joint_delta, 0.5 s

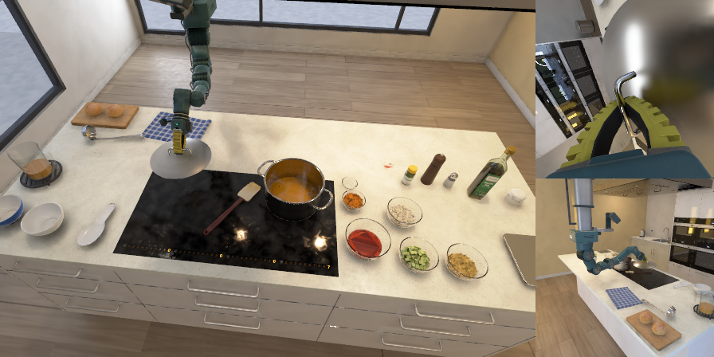R joints -14 29 51 34 -9 -64 101, 691 77 1124, 78 5 -63, -63 -4 -78, 0. Torso joints 345. Base. Camera 1535 539 1985, -66 -7 -75, -12 99 1

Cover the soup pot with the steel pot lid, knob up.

R500501500500500499500501 B498660502
